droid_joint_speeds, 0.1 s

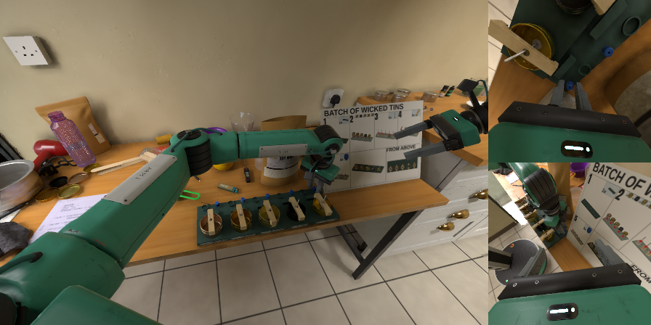R joints -61 135 54 72 164 -69 98, 697 -265 233, 3 77 -64, 100 -4 0, 100. L joints 85 7 -88 72 -100 83 -144, 668 -69 30, 12 -7 -99, 50 86 0, 22. Torso joints 464. Base. Head 18 38. Camera 138 25 517, 75 24 -62, 31 -95 0

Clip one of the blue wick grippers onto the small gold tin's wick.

[0.00, 0.00, 0.00, 0.00, 0.00, 0.00, 0.00, 0.09, 0.00, 0.00, 0.00, 0.00, 0.00, 0.00, 0.00, 1.00, 0.000, 0.000, 0.000, 0.00, 0.00, 0.00]
